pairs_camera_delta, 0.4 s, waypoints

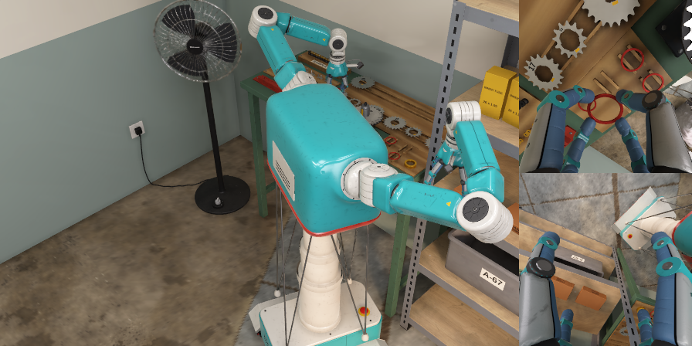R 519 19 1491, 6 77 64, -31 -59 74, 126, tips 0 -73 123, 72 0 123, 0 72 123, -72 0 123. L 307 -333 2170, 7 76 64, 64 46 -62, 39, tips 0 26 123, 27 0 123, 0 -26 123, -26 0 123. Base. Camera 1263, -7 -77 -64

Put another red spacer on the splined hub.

R: position x=+0 y=+0 z=+0 rotation rx=+0.0 ry=+0.0 rz=+0.1 index index_x=+0 index_y=+0 index_z=+0 ring ring_x=+0 ring_y=+0 ring_z=+0 | L: position x=+34 y=+1 z=-81 rotation rx=-0.3 ry=-0.1 rz=+0.2 grip=-15 thumb thumb_x=+0 thumb_y=-4 thumb_z=-1 index index_x=-3 index_y=+0 index_z=-1 middle middle_x=+0 middle_y=+6 middle_z=-2 ring ring_x=+5 ring_y=+0 ring_z=-2 | base forward=+0 left=+0 turn_left=+0.0
